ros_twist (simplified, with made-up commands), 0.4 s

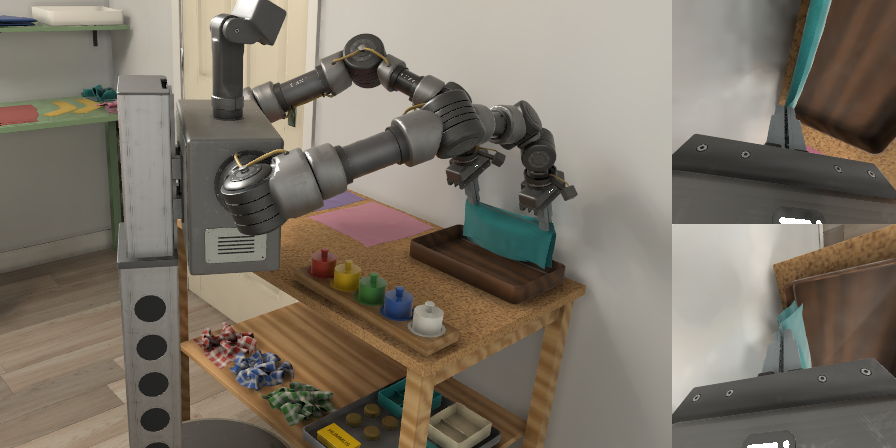R 765 -98 139, 38 19 -91, -81 -41 -42, 2. L 673 86 139, 38 19 -91, -81 -40 -42, 2. Base. Camera -117 -1384 687, 26 89 -36, 96 -26 6

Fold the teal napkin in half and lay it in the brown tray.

right_twist: {linear: {x: 0.000, y: 0.000, z: -0.004}, angular: {x: 0.00, y: 0.00, z: 0.00}}
right_gripper: {position: 0.004}
left_twist: {linear: {x: 0.000, y: 0.000, z: -0.005}, angular: {x: 0.00, y: 0.00, z: 0.00}}
left_gripper: {position: 0.004}
cmd_vel: {linear: {x: 0.000, y: 0.000}, angular: {z: 0.000}}
